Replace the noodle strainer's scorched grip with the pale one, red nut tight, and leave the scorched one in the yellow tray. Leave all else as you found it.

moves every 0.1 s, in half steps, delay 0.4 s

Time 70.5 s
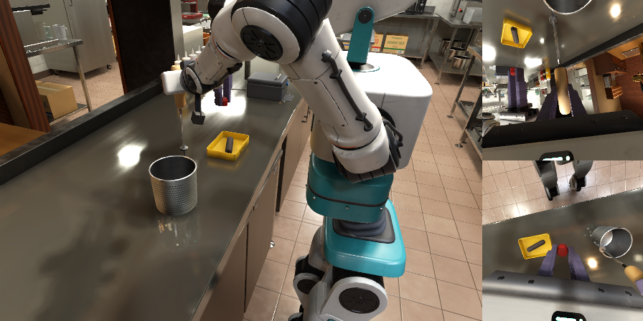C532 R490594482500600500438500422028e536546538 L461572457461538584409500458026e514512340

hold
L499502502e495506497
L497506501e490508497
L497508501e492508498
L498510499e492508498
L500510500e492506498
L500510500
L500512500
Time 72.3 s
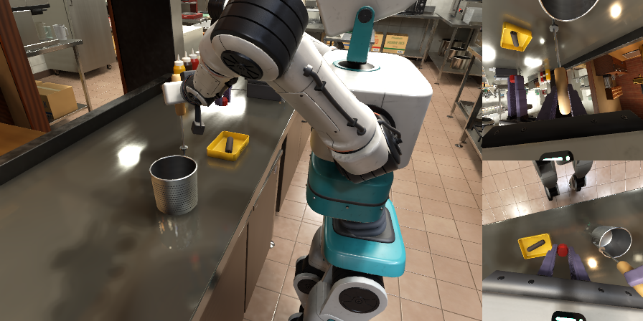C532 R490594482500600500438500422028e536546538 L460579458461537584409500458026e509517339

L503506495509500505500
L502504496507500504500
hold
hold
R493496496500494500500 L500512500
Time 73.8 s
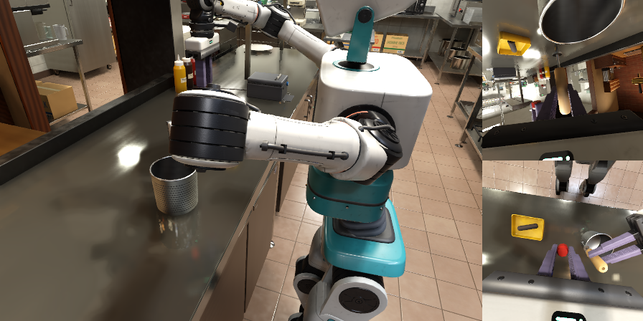C532 R477587477501600500469500405028e529540527 L461596456460526588409500458026e495543331

R448498479501462503500 L501516498
R460500486501472503500
R473500490502482501500
R485500494
R494500499500498500500
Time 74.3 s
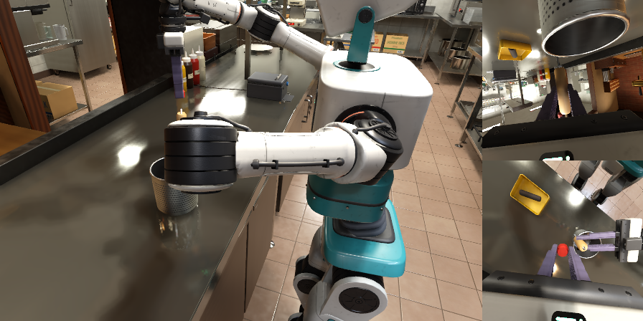C532 R459583469501600499516499401028e519539507 L461604456459525588409499458026e492552331

hold
hold
hold
R505502491
R512502482
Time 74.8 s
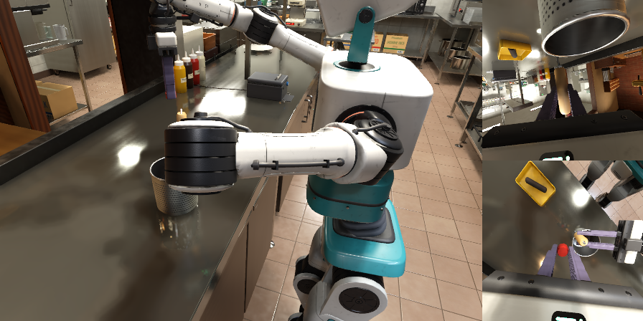C532 R453583466500600500531500405028e517539498 L461604456459525588409499458026e492552331

R520502470
R525502461
R528502460
R527502462
R517506473
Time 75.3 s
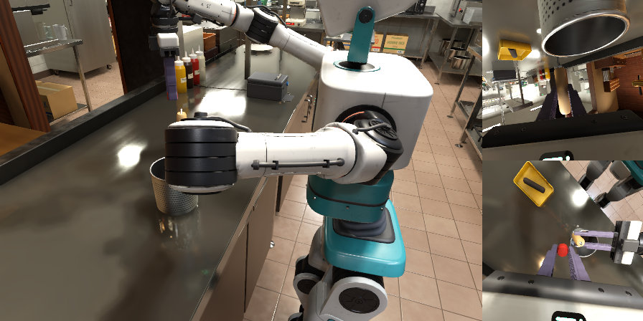C532 R455583464500600500530500405028e517539499 L461604456459525588409499458026e492552331

R508508484
R504510493
R501508498
hold
hold
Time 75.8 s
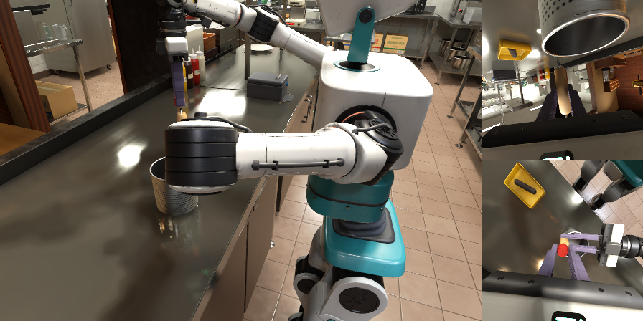C532 R462584455500600500530500405028e517539500 L461604456459525588409499458026e492552331

hold
R497504501
R496508503
R496510503
R497510501
R498512499
R497514501
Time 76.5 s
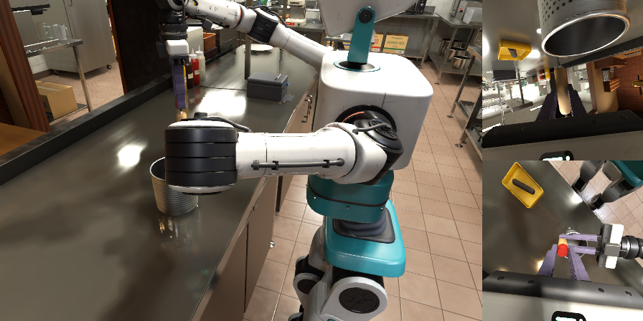C532 R462585454500600500530500405028e517539500 L461604456459525588409499458026e492552331

R497512501
R497512501
R497508501
R497502501 L497502501500500500500
hold
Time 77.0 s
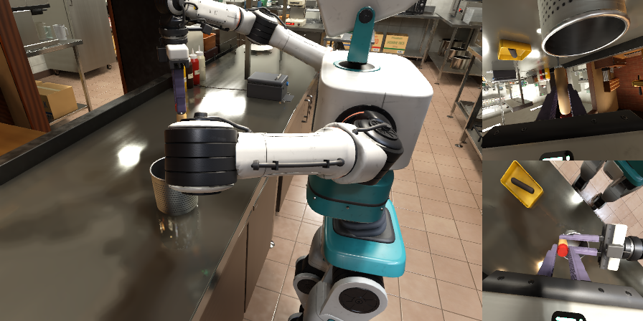C532 R462588454500600500531500405028e517541501 L461604456459525588409499458026e492552331

hold
hold
hold
hold
R499502502500508500500
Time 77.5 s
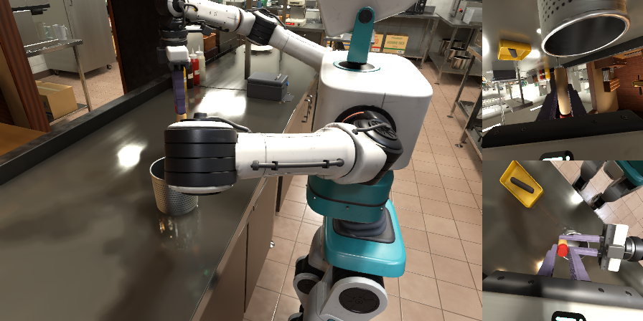C532 R462589454500600500531500405028e517541501 L461604456459525588409499458026e492552331

R499502502500544500500 L498506499
R499504502500582500500 L498508499
R499504502500602500500 L498512499
R497504501500606500500 L498514499
R497504501500604500500 L498516499
R497504501500604500500
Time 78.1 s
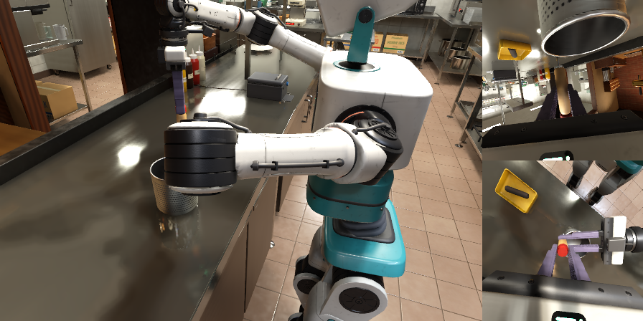C532 R462589454500600500508500400028e517541502 L461604456459525588409499458026e492552331

R499504502500606500500e508486502
R499504502500606500500
R499504502500604500500
R497504501500604500500
R497504501500606500500
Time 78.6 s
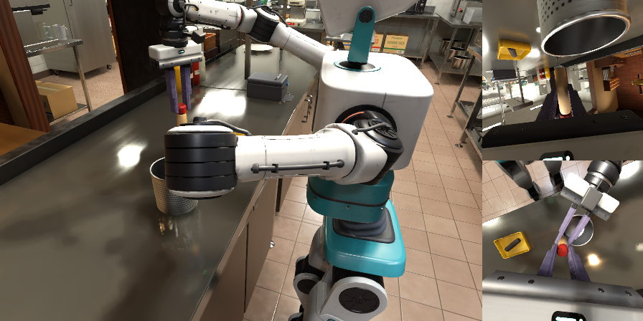C532 R462589454500600500428500431028e518539501 L461604456459524588409499458026e492553331

R497504501500606500500
R500504500500604500500e510482498
R500504500500604500500
R498504499500606500500
R498504499500606500500
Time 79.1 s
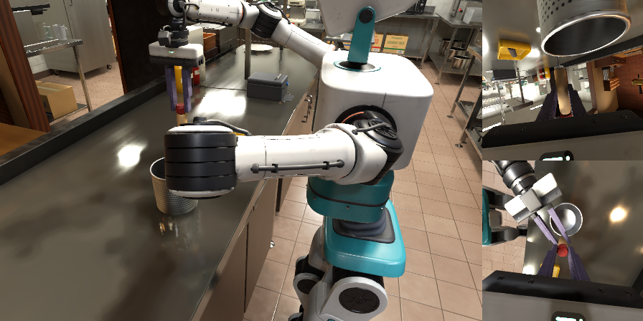C532 R462589454500600500406500533028e519536501 L461604457459523588409499458026e492553331

R498504499500604500500
R498504499500604500500
R498504499500606500500
R498504499500606500500e510480490
R498504499500604500500
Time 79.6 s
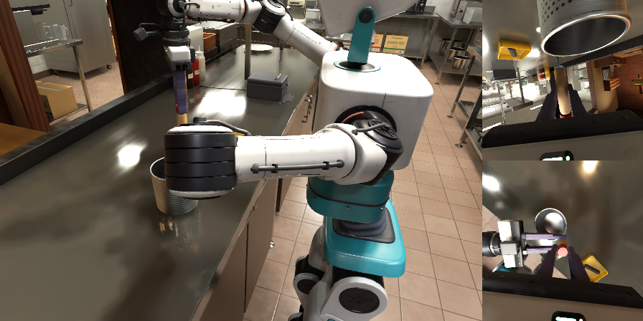C532 R462589454500600500476500597028e521532500 L461604457459523588409499458026e492553331

R498504499500604500500
R496504498500604500500
R496504498500604500500
R498504499500606500500
R498504499500606500500
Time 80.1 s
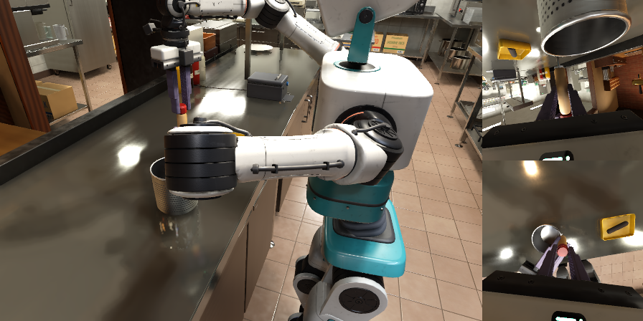C532 R462589454500600500569500573028e523527498 L461604457459523588409499458026e492554331

R498504499500604500500e510480481
R496504498500598500510
R496504498500562500500
hold
R498504499
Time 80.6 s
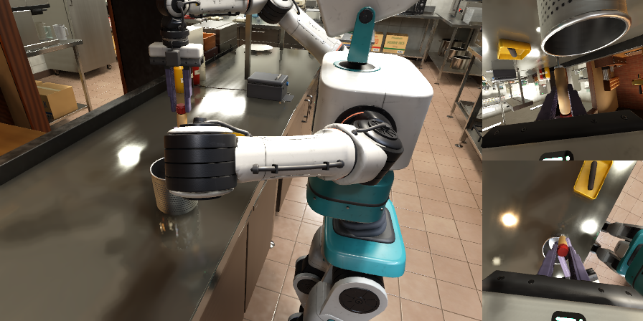C532 R462589454500600500598500482028e525524495 L461604457459523588409499458026e492554331

hold
hold
R497500501500492500500
R497500501500454500500
R497502501500414500500
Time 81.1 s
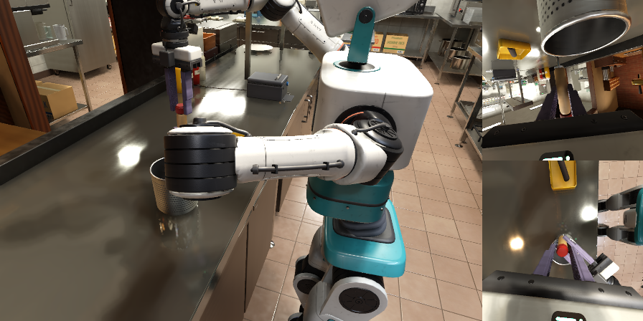C532 R462589454500600500585500447038e527522493 L461604457459523588409499458026e492554331

R497502501500394500500
R497502501500390500500
R497502501502390501500
R499502502502392501500
R499502502500392500500
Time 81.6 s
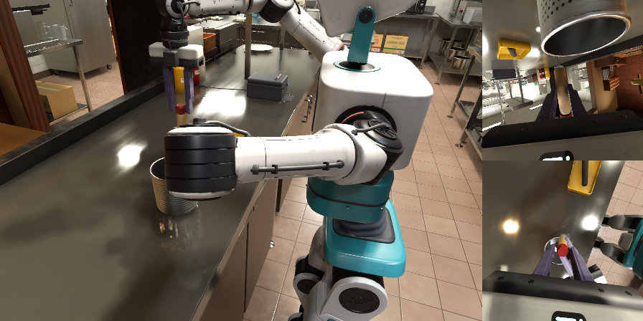C532 R462589454500600500599500489038e526523494 L461604456459523588409499458026e492554331

R497502501500392500500e492512507
R497502501500390500500
R498500499500390500500
R497500501500392500500
R497502501502392501500
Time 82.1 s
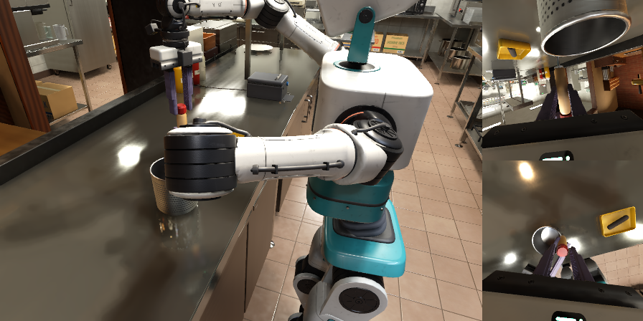C532 R462589454500600500560500580038e523528498 L461604456459523588409499458026e492554331

R497502501502390501500
R498502499500390500500
R497502501500392500500e495510504
R497502501501392498500
R497500501501390498500
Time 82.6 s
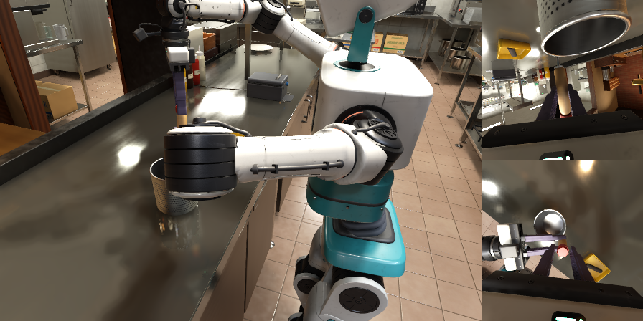C532 R462589454500600500472500596038e521532500 L461604457459523588409499458026e492554331

R498502499500390500500
R499502502500392500500
R499502502500392500500
R497502501500392500500
R497502501502390501500
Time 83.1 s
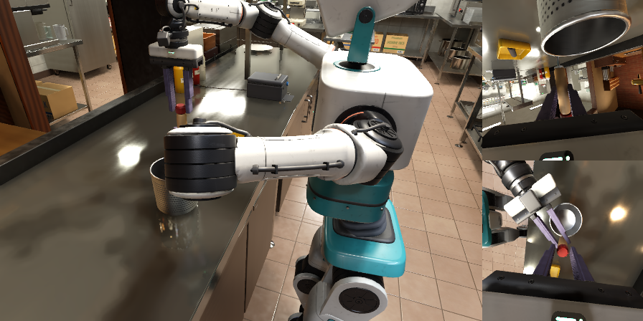C532 R462589454500600500403500525038e519536501 L461604456459523588409499458026e492554331

R497502501502390501500e497506501
R498502499501392498500
R497502501501392498500
R497502501500390500462
R500502500500390500500
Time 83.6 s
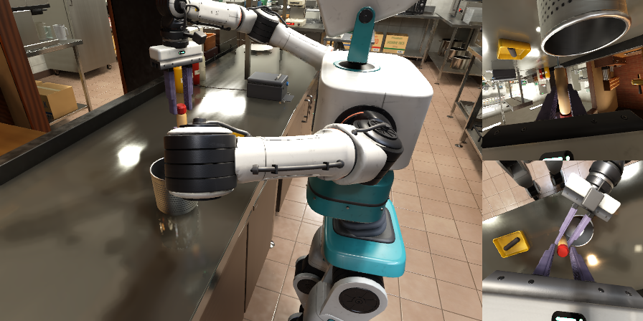C532 R462589454499600500437500422038e518539502 L461604456459523588409499458026e492554331

R499502502502398501500
R497500501502438501500
R497500501500478500500
hold
hold
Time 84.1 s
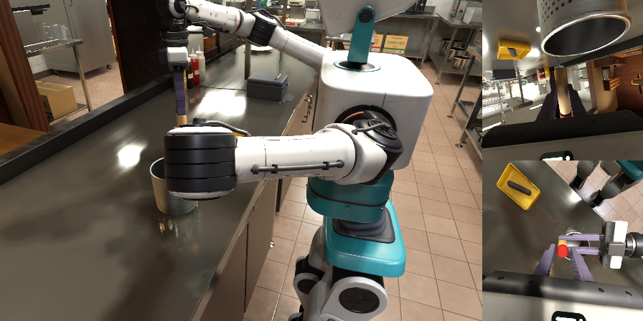C532 R462589454500600500534500406037e517542502 L461604457459523588409499458026e492554331

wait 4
R496500500
hold
hold
R496500500500546500500
R496500500500592500500e505486498
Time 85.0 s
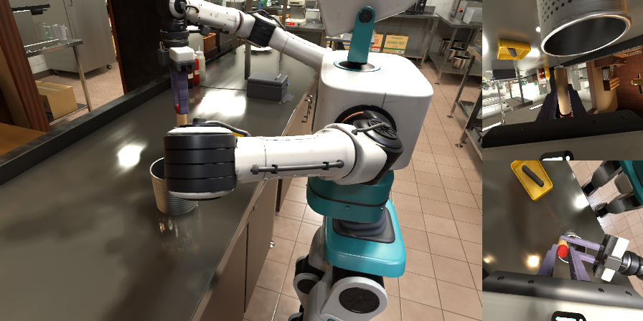C532 R462589454500600500551500414028e516543502 L461604457459523588409499458026e492554331

R496500500500608500500
R496500500500610500500
R495500502500612500500
R496500503499610502500
R496500503499610502500
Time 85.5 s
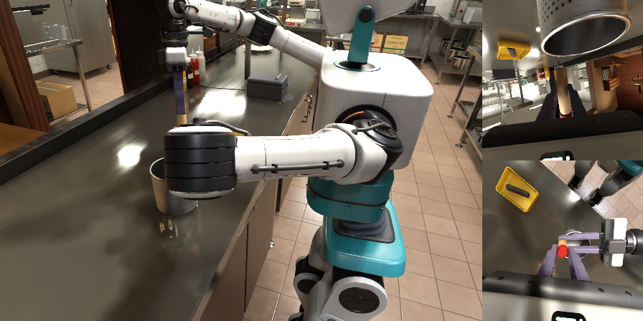C532 R462589454500600500510500400028e517541502 L461604457459523588409499458026e492554331

R496500503500612500500
R495500502500612500500e508484498
R497500501500610500500
R497500501500610500500
R497500501500610500500
